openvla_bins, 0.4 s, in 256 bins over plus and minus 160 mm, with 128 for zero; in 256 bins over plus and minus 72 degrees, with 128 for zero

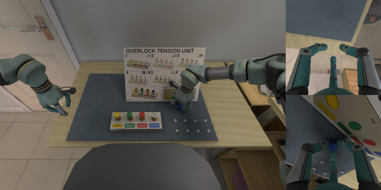R 207 63 751, 0 62 79, 98 -15 12, 22, tips 0 -19 146, 16 10 146, -16 9 146. L -363 66 608, 0 62 79, 63 61 -48, 38, tips 0 27 146, 23 -13 147, -24 -14 147. Base. Head -1 52. Camera 656, 0 -62 -79

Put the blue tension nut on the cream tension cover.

126 115 110 128 121 119 12 128 128 128 128 128 128 128 128 128 128 128 128 128 128 128 68 128 128 128 128 128 128 128 128 128 128 128 128 128 128
